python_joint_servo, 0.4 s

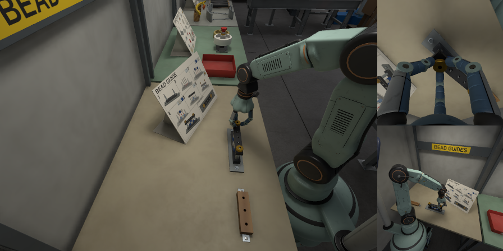R joints 52 -7 129 11 51 -161, 187 -243 110, 0 -1 -100, -21 98 -1, 24, tips 0 -20 147, 17 10 147, -18 10 147. Torso joints 182. Base. Camera 381 372 703, 3 -70 -71, -100 -4 -1
arm.servo_j([0.914, -0.121, 2.257, 0.190, 0.893, -2.805])
arm.gripper.move(0.024)
arm.move_thumb(0.000, -0.020, 0.147)
arm.move_index(0.017, 0.010, 0.147)
arm.move_middle(-0.018, 0.010, 0.147)
torso.move(0.182)
base.move(0.000, 0.000, 0.000)

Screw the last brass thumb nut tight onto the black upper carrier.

arm.servo_j([0.910, -0.107, 2.266, 0.193, 0.868, -2.807])
arm.gripper.move(0.009)
arm.move_thumb(0.000, -0.014, 0.145)
arm.move_index(0.009, 0.005, 0.143)
arm.move_middle(-0.011, 0.006, 0.144)
